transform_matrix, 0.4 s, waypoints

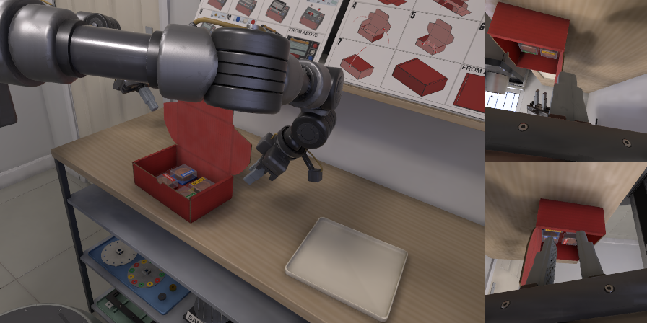R 498 -440 951, -7 60 -80, -92 -34 -18, 26. L 553 -4 959, -1 -77 -64, 100 -1 0, 0. Base. Camera -77 -866 1417, 67 53 -52, 65 -75 7
right matrix: 0.378 -0.924 -0.065 0.498 -0.728 -0.340 0.595 -0.440 -0.572 -0.177 -0.801 0.951; gripper: 0.026
left matrix: 0.006 1.000 -0.006 0.553 0.643 -0.008 -0.766 -0.004 -0.766 0.001 -0.643 0.959; gripper: 0.000
base: 0.000 0.000 0.000

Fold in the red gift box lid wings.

right matrix: 0.040 -0.999 -0.008 0.544 -0.658 -0.032 0.752 -0.421 -0.752 -0.025 -0.659 0.958; gripper: 0.000
left matrix: 0.008 1.000 -0.005 0.552 0.644 -0.009 -0.765 -0.031 -0.765 0.003 -0.644 0.960
